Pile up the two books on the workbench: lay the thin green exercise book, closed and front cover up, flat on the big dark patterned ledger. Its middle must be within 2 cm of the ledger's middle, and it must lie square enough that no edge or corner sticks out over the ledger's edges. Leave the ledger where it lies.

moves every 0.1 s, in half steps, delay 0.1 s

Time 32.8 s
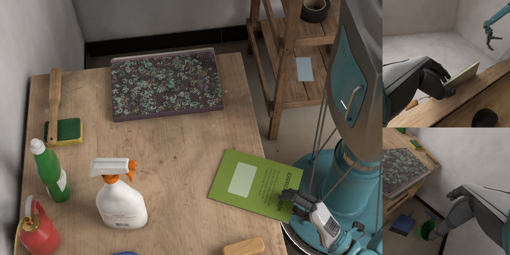C556 R501733542500600500401500490096t515488623i521606624m504606625e580704588 L544778382423527558522596484027t515474624i521433625m504432625e641774384

hold
hold
L500500500t500496500i500503500m500504500
Lt500494500i500505500m500505500
Li500505500m500505500
Lt500495500i500505500m500505500
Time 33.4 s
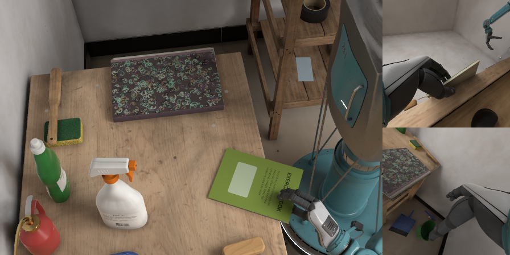C556 R501733542500600500401500490096t515488623i521606624m504606625e580704588 L543778382423528558523596483021t515471624i521435625m504435625e641773384

Lt500496500i500505500m500505500
Lt500496500i500505500m500505500
Lt500496500i500506500m500506500
Lt500495500i500506500m500506500
Lt500495500i500506500m500506500
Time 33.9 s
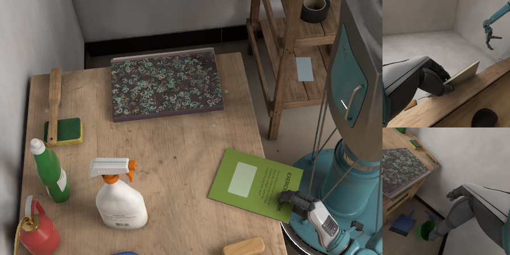C556 R501733542500600500401500490096t515488623i521606624m504606625e580704588 L543778382423528558523596483007t515465624i521443626m504443626e641773384

Lt501493498i500505498m500503498
Lt502479491i499513493m500507495
Lt504468483i498521489m501511493
Lt504467482i498522488m501512493
Lt504467483i498522489m501512494
